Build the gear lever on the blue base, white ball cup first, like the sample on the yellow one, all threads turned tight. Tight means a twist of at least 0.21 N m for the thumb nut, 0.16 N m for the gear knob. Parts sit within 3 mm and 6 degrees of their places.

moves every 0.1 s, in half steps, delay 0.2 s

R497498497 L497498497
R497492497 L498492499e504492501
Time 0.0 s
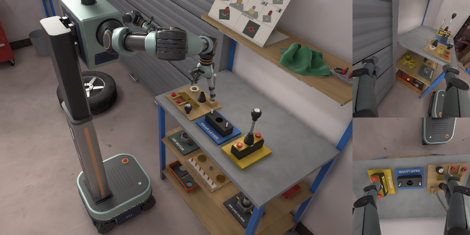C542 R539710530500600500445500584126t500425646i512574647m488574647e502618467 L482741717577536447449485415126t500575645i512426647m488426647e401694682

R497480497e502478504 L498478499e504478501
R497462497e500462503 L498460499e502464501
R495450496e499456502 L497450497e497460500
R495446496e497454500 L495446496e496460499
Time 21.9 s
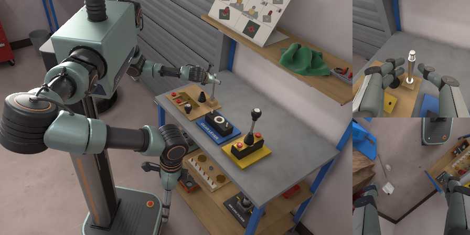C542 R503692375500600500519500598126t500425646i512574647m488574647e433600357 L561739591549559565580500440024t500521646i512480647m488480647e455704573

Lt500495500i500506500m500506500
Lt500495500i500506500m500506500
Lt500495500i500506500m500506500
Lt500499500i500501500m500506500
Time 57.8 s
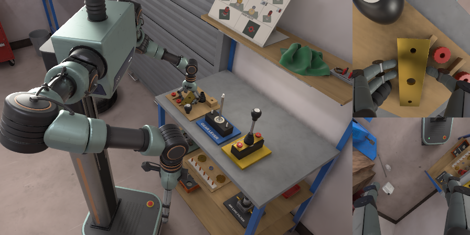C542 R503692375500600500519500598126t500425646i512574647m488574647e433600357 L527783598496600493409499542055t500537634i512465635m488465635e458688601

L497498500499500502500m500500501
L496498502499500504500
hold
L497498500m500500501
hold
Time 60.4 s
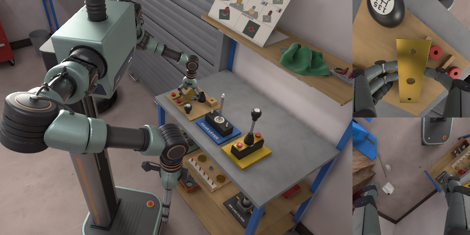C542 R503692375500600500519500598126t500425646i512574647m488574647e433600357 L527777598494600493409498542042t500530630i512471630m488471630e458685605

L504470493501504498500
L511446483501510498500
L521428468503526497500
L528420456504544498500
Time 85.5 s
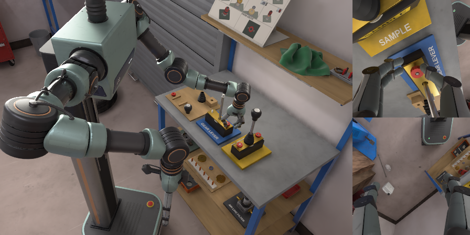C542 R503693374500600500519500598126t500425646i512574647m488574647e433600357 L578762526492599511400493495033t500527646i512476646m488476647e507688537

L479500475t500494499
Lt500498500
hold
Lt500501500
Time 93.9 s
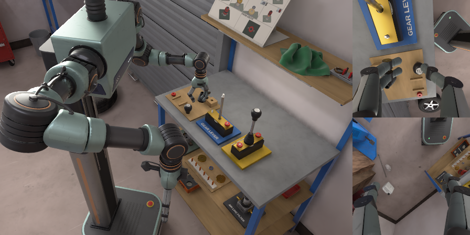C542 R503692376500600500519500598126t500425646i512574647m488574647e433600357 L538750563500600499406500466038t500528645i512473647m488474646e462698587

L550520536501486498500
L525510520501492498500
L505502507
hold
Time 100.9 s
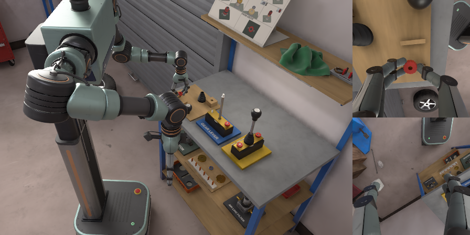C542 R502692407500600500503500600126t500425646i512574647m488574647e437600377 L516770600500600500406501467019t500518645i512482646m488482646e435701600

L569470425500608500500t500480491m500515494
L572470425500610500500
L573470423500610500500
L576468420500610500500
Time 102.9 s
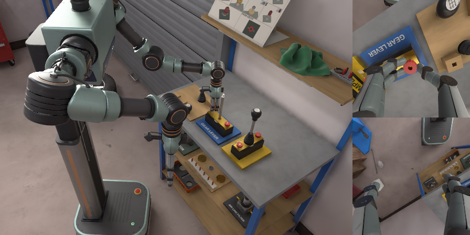C542 R503692407500600500503500600126t500425646i512574647m488574647e436600377 L558758556500600500494500600019t500518645i512482646m488482646e479688563

L499514502
L499512502500504500500
L499508502500526500500
L500502503500550500500
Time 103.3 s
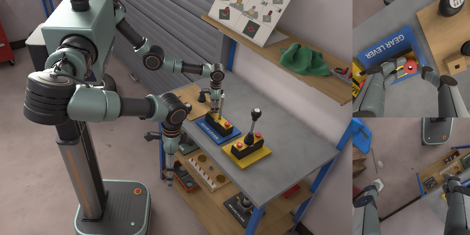C542 R503692407500600500503500600126t500425646i512574647m488574647e436600377 L558762556500600500495500600019t500518645i512482646m488482646e479688563

L500502503500570500500
L500502503500580500500
L502502501500588500500
L502502501500588500500
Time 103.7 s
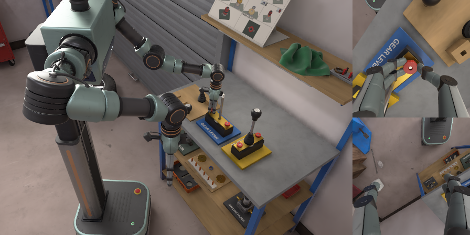C542 R502692407500600500503500600126t500425646i512574647m488574647e436600377 L558762556500600500525500597019t500518645i512483646m488482646e480687563

L502502501500588500500
L500502500501586498500
L500502500500578497500
L500502500498562499500
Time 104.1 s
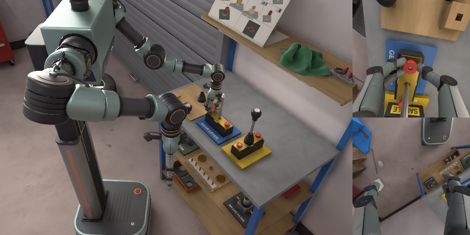C542 R502692407500600500503500600126t500425646i512574647m488574647e437600377 L558762556500600500582500557019t500518645i512482646m488482646e481686563

L500502500500538500500
hold
hold
L499502502
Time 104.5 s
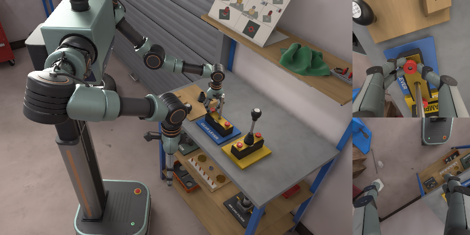C542 R502692407500600500503500600126t500425646i512574647m488574647e437600377 L558762556500600500597500523019t500518645i512482646m488482646e481686563

Lt500485494i500513495m500512496
Lt500495499i500505499m500504499
L499500502t500501500i500499500m500499500
Lt500502500i500498500m500498500
L499500502498498499500t500503500i500497500m500497500
L497500503491480495500t500503500
L496500502485460493500m500498500
L495500503482452493500i500499500m500499500
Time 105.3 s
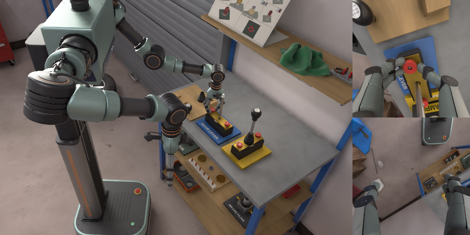C542 R503692407500600500503500600126t500425646i512574647m488574647e436600377 L558762556500600500597500524024t500520645i512479646m488479646e480687563

L497498500482458493500m500501500
L519498490490476497500m500501500
L534498484
L509496520
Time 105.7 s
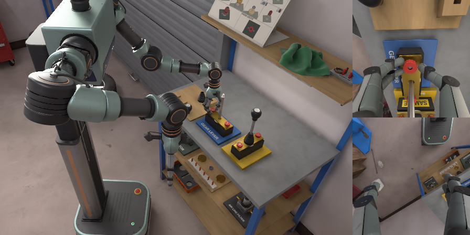C542 R503692407500600500503500600126t500425646i512574647m488574647e436600377 L558762556506599490586500551028t500523645i512478647m488478646e476691566

L468498561i500506499
L442500548501500498500i500510498
L444500506i500508498
L484498453i500502499m500506498
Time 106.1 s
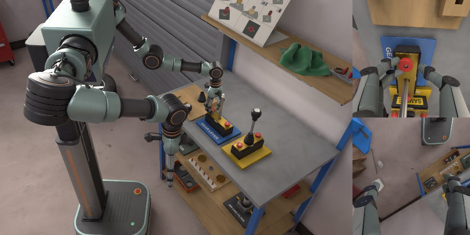C542 R503692406500600500503500600126t500425646i512574647m488574647e436600377 L559762557507599488584501555032t500523645i512472648m488474647e476690569

L530498432t500501500i500499500m500501500
L556498450
L550500492t500493499i500498501
L509496552t500497499m500499500
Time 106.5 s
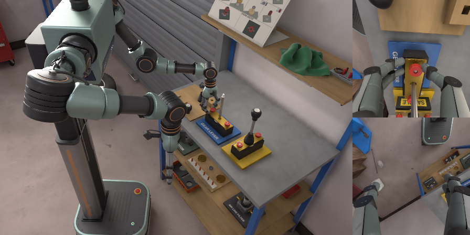C542 R502691408500600500503500600126t500425646i512574647m488574647e437600377 L556762554508599489583499555034t500529646i512479646m488479646e473693565

L461496576t500499500m500499500
L437498555t500501500
L444500506i500506498
L488500451i500502499
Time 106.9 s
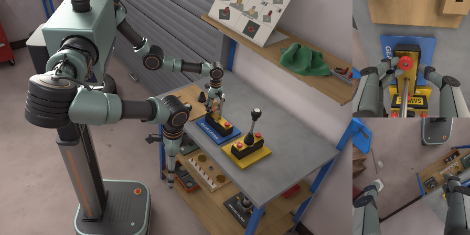C542 R503693405499600500503500600126t500425646i512574647m488574647e436600377 L560762557507599488584501555033t500523645i512472648m488475647e476691569

L533500429
L559496450
L549500497t500494499
L507496555i500499500
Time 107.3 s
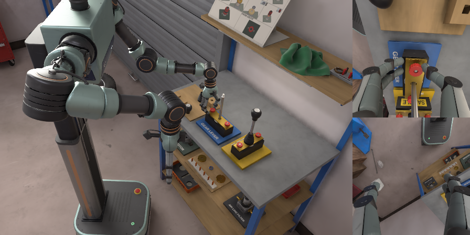C542 R502691408500600500503500600126t500425646i512574647m488574647e437600377 L556762554508599489583499555036t500530646i512477646m488477646e473692565

L458496579
L435498558i500506499
L445498504i500506499
L489500450i500502500
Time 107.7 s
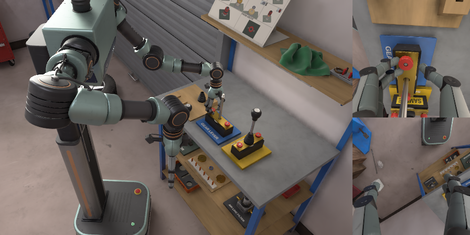C542 R504693405499600500503500600126t500425646i512574647m488574647e436600377 L561762555507599489584501555035t500524645i512469648m488477646e476691569

L534500427m500501500
L558498452t500499500
L549500494t500494499
L505496553
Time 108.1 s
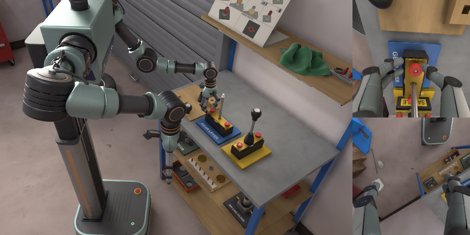C542 R502691408500600500503500600126t500425646i512574647m488574647e437600377 L556762554508599489583499555036t500530646i512477647m488477646e473692565

L462494580t500499500
L439496556i500511498
L447498505i500511498
L489500450i500503499
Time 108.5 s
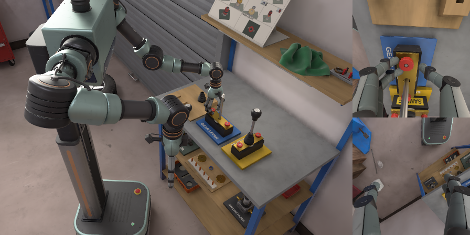C542 R503693405500600500503500600126t500425646i512574647m488574647e436600377 L561763556507599489584501555035t500524646i512468648m488477646e476691569

L534500427
L558496452i500498500
L548498498
L504496555
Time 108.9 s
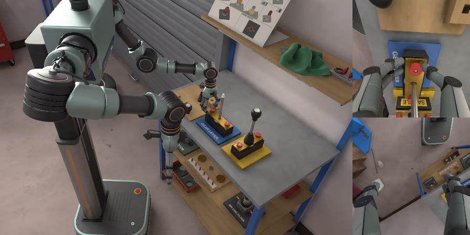C542 R502691408500600500503500600126t500425646i512574647m488574647e437600377 L555762556508599489583499555035t500529647i512478646m488476647e473692565

L458496579
L436498556i500506499
L445498504
L489500450i500502500
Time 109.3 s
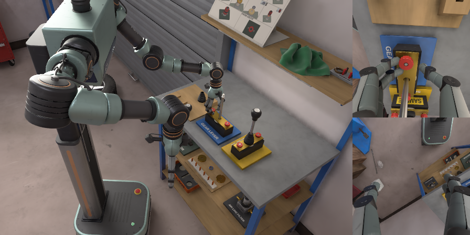C542 R503692406500600500503500600126t500425646i512574647m488574647e436600377 L559762557507599488584500555035t500525646i512472647m488474647e476691569

L533500429
L559498450
L549500494
L507496555
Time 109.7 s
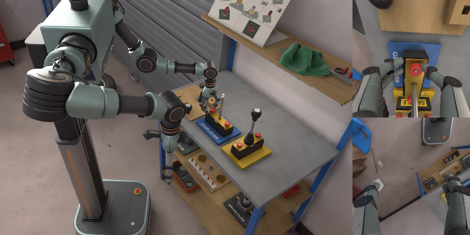C542 R502691408500600500503500600126t500425646i512574647m488574647e437600377 L556762554508599489583499555037t500530647i512477647m488476647e473692565

L458496579
L435498558
L444498506i500506499
L489498450
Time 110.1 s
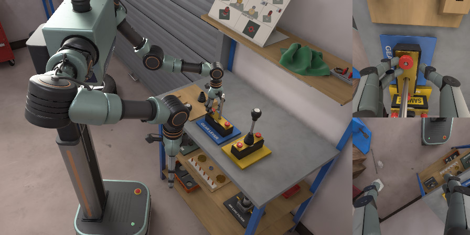C542 R503692405500600500503500600126t500425646i512574647m488574647e436600377 L560762557507599488584501555035t500525646i512471648m488474647e476691569

L534500427i500501500
L559498450
L551500495
L507496555t500498499
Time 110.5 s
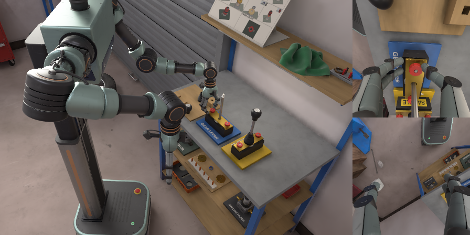C542 R502691408500600500503500600126t500425646i512574647m488574647e437600377 L554762556508599489583499555035t500529647i512477647m488476647e473692565

L457496578
R488492511 L435498558
L444498506i500506498
L489500450i500502499
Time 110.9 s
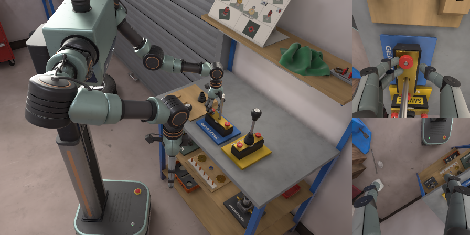C542 R503692405500600500503500600126t500425646i512574647m488574647e436600377 L560762557507599488584500555034t500524645i512472648m488474647e476691569

L531502430
L536498465
L514500511
L499498533t500497500
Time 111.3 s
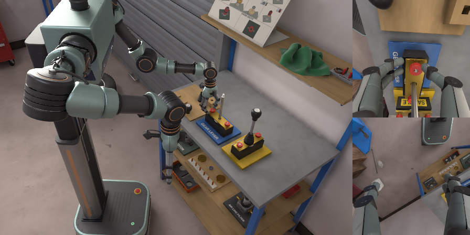C542 R502691408500600500503500600126t500425646i512574647m488574647e437600377 L556762554508599489583499555037t500530646i512477646m488476647e473693565

Lt500499500
hold
L496498505
hold
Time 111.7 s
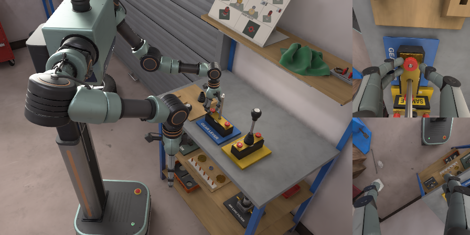C542 R503692406500600500503500600126t500425646i512574647m488574647e436600377 L558762555507599489584500555031t500524645i512477646m488476647e475692567

hold
L501498498
L500498500
hold
